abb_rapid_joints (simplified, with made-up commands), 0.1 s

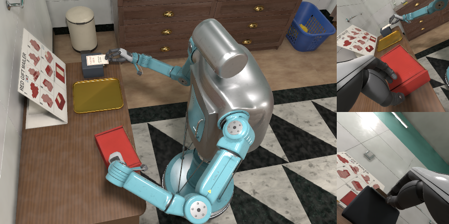R joints 5 16 43 78 139 -51 -117, 485 -521 76, 97 1 -24, 24 0 97, 0, tips 14 42 124, 17 52 126, 4 53 124. L joints 66 45 -48 93 96 -82 -32, 497 188 127, -17 -5 -98, -28 96 0, 36, tips 15 -21 125, 21 -72 126, 4 -72 125. Torso joints 260. Base. Camera 534 763 1234, -20 -59 -78, -97 22 8
T_ROB_R: MoveAbsJ [5.2,15.5,42.8,77.8,138.8,-51.4,-116.5], v10, fine, tool0;
T_ROB_R: g_MoveTo 0.0;
T_ROB_R: Set_thumb [14.3,41.8,124.0];
T_ROB_R: Set_index [17.4,52.4,125.8];
T_ROB_R: Set_middle [4.5,53.2,124.5];
T_ROB_L: MoveAbsJ [66.0,44.7,-48.1,92.8,95.7,-81.7,-32.3], v10, fine, tool0;
T_ROB_L: g_MoveTo 36.3;
T_ROB_L: Set_thumb [14.9,-21.1,124.6];
T_ROB_L: Set_index [21.2,-72.3,125.6];
T_ROB_L: Set_middle [4.3,-72.5,125.1];
Set_torso [260.4];
Set_base [0.0,0.0,0.0];

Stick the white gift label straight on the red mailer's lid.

T_ROB_R: MoveAbsJ [5.2,15.6,42.8,77.5,138.8,-51.4,-116.6], v20, fine, tool0;
T_ROB_R: Set_thumb [17.1,60.2,116.4];
T_ROB_R: Set_index [19.1,36.8,119.4];
T_ROB_R: Set_middle [4.5,48.5,122.2];
T_ROB_L: MoveAbsJ [66.1,44.7,-48.1,92.7,95.6,-81.7,-32.2], v10, fine, tool0;
T_ROB_L: Set_thumb [14.6,-20.8,124.6];
T_ROB_L: Set_index [21.1,-72.5,125.7];
T_ROB_L: Set_middle [4.3,-72.6,125.7];
